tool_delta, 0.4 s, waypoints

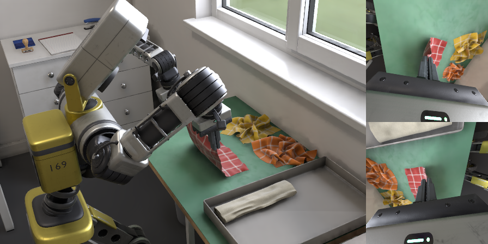R 62 728 1101, 11 99 11, -85 15 -50, 2. L -35 725 1298, 26 96 7, 87 -26 42, 2. Base. Camera 875, -3 50 86, 100 5 0

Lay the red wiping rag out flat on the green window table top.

R497564552491499494502 L503430545508500500499 B500500500
